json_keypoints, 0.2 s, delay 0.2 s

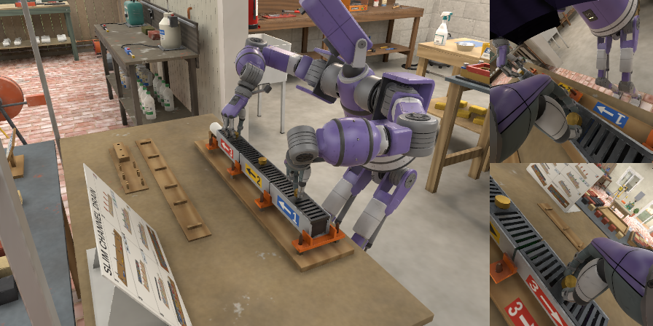R 451 -198 134, 0 0 -100, 96 27 0, 19, tips 14 29 124, 24 62 126, 6 64 125, -10 42 56. L 494 239 135, 0 -1 -100, 54 84 -1, 20, tips 15 -28 124, 24 -62 125, 6 -63 125, -10 -42 56. Base. Camera 1105 970 728, -45 -76 -47, -86 51 0
{"right": {"points": [450.9, -198.0, 254.4, 431.8, -203.6, 134.5, 469.6, -192.8, 134.4], "thumb": [14.3, 28.8, 124.4], "index": [23.8, 62.1, 125.7], "middle": [6.2, 64.2, 125.4], "ring": [-10.3, 42.1, 56.0]}, "left": {"points": [493.9, 240.0, 255.1, 504.7, 255.9, 135.0, 483.4, 222.5, 135.2], "thumb": [15.3, -27.8, 124.2], "index": [23.8, -62.0, 125.5], "middle": [6.2, -62.9, 124.6], "ring": [-9.8, -42.4, 56.0]}, "base": [0.0, 0.0, 0.000]}

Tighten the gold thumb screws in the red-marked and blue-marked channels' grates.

{"right": {"points": [452.1, -199.3, 254.2, 441.8, -192.3, 134.2, 462.3, -205.6, 134.2], "thumb": [17.2, 46.7, 119.2], "index": [22.0, 52.6, 122.7], "middle": [6.0, 55.8, 122.3], "ring": [-10.3, 42.2, 56.0]}, "left": {"points": [494.7, 239.2, 254.7, 506.6, 241.3, 134.7, 482.5, 237.3, 134.8], "thumb": [15.1, -43.0, 120.1], "index": [22.3, -53.2, 122.7], "middle": [6.0, -56.7, 122.2]}, "base": [0.2, -0.1, 0.000]}
